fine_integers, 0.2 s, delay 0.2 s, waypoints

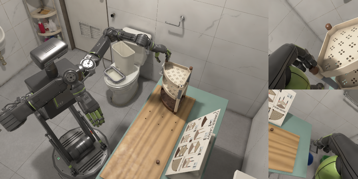R 423 -25 453, 0 0 -100, 100 0 0, 96, tips 15 -12 123, 21 106 124, 4 106 125, -13 107 122, -28 104 102. L 323 642 323, 16 20 -97, -60 -76 -26, 41, tips 15 -20 124, 21 -74 125, 4 -77 122, -13 -75 122, -28 -77 109. Base. Camera 992 -341 1338, -46 48 -75, 72 70 0
42280,-2460,45318,-22208,-22204,-21,9600,1493,-1204,12306,2112,10564,12424,394,10632,12533,-1255,10667,12163,-2816,10435,10223,32304,64169,32335,-27317,9468,-1278,4096,1538,-1953,12444,2130,-7402,12528,424,-7697,12194,-1263,-7501,12183,-2782,-7673,10947,0,0,0

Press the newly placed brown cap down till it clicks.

42577,-1904,45247,-22210,-22206,25,9600,1492,-1200,12307,2112,10562,12425,393,10631,12533,-1256,10666,12164,-2816,10434,10224,32491,64435,35512,-27948,9667,-903,3803,1538,-1965,12445,2126,-7482,12518,443,-7071,12805,-1260,-7414,12116,-2704,-7678,10946,36,-8,-2
